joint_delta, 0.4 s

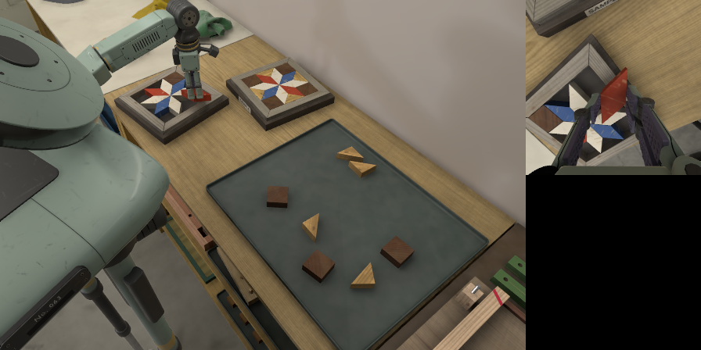R joints -73 105 78 90 74 101 29, 698 232 107, 0 0 -100, -76 -65 0, 38. Torso joints 611. Base. Camera -35 -512 882, 54 36 -76, 55 -83 -1

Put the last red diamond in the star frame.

R482480517452532497635462 T499 B500500500
